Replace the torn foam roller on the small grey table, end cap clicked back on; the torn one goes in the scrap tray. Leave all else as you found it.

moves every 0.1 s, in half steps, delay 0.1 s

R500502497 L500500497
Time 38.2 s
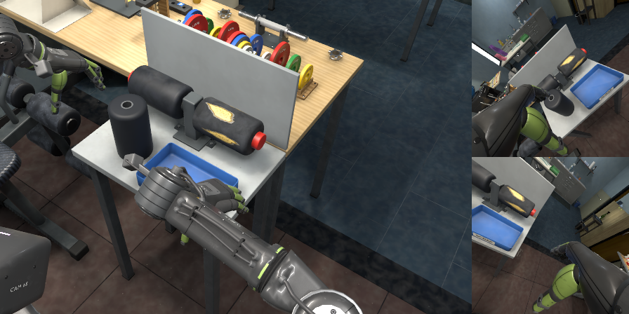C548 R499683375500600500569500573096t515488623i521606624m504606625r487607622l472604602e540642305 L424670445499600499432499427096t515512623i521394624m504394625r487393622l472396602e359675407

B504499505
B515498518
B529497534
L507506504 B540497546
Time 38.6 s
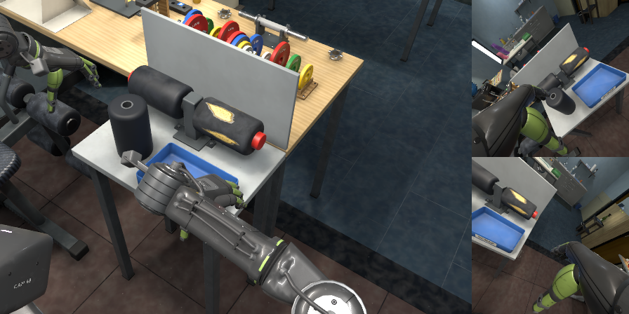C548 R499683381501600500565499576096t515488623i521606624m504606625r487607622l472604602e544642315 L419669448500600500436500424096t515512623i521394624m504394625r487393622l472396602e358675407

B544497550
B542497547
B533497538
B519498523
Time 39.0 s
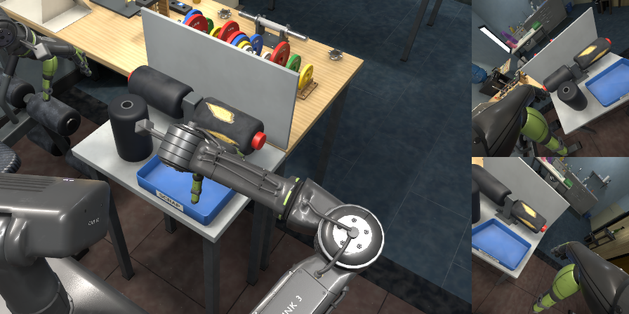C548 R501684403500600499555501584096t515488623i521606624m504606625r487607622l472604602e551642337 L414670459499600498446498416096t515512623i521394624m504394625r487393622l472396602e356675408

hold
hold
hold
hold
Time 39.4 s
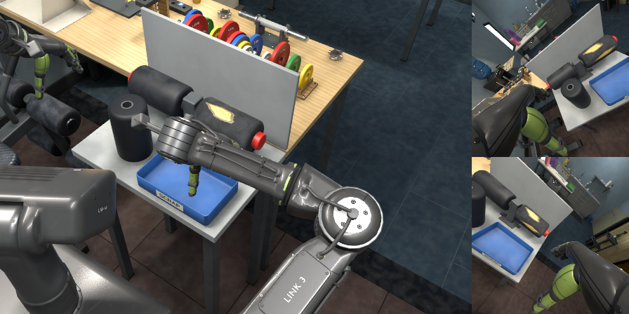C548 R498683404501600500552499585096t515488623i521606624m504606625r487607622l472604602e553642345 L410669458500600499448499415096t515512623i521394624m504394625r487393622l472396602e355675407

hold
hold
hold
hold
